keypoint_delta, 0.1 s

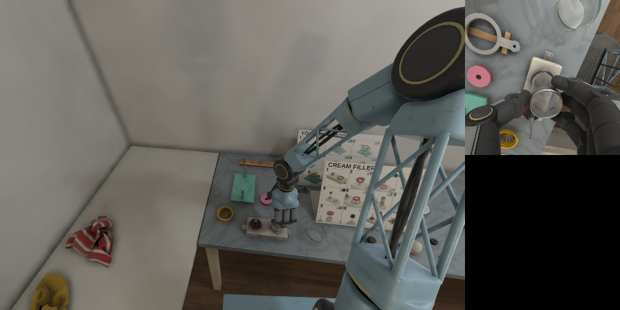R 197 788 477, 1 100 -6, 14 -6 -99, 43, tips 0 -30 176, 30 22 176, 0 37 179, -30 21 176. Base. Camera 1737, 0 68 73, 100 0 0

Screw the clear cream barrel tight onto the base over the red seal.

R504500501518499484474501516t500512497i500498500m500479494r500500500
